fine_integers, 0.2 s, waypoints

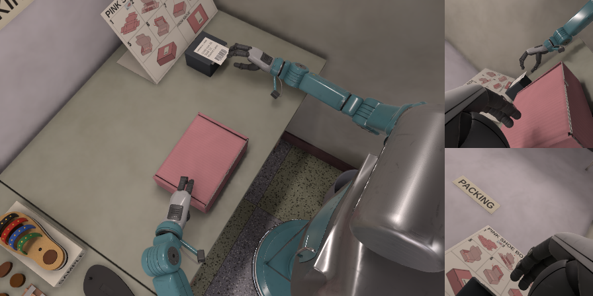R 628 -387 889, 86 15 -48, 48 9 87, 34, tips 15 22 124, 21 72 125, 4 71 125. L 479 113 907, 16 -36 -92, -39 83 -40, 72, tips 15 -10 125, 21 -98 126, 4 -96 125. Base. Camera 266 246 1818, 22 -32 -92, -85 -53 -1
62830,-38687,88868,14485,17318,10180,3384,1529,2226,12406,2099,7154,12497,432,7065,12519,47942,11251,90700,-6586,29253,-6115,7214,1523,-1027,12466,2126,-9834,12561,414,-9647,12544,0,0,0

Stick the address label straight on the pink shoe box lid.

64841,-38845,87982,14425,17249,10261,2738,1526,2437,12404,2099,6754,12497,433,6565,12519,49475,11135,92136,-7853,29387,-4459,6345,1523,-2027,12466,2121,-9758,12565,416,-9637,12542,-4,5,1
